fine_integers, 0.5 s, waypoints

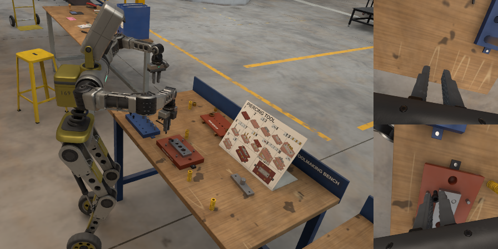R 434 -84 117, -1 0 -100, 59 80 0, 11. L 375 359 192, 1 0 -100, -87 -50 0, 22. Base. Camera 322 -1542 1032, 13 85 -51, 99 -9 10
43376,-8361,11737,-9800,-29805,59,1135,37516,35886,19184,-27174,15717,-72,2152,0,0,0

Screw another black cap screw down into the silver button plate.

51748,-18821,10957,-2301,-31323,79,0,37514,35879,19187,-27171,15716,-60,2152,0,-4,2
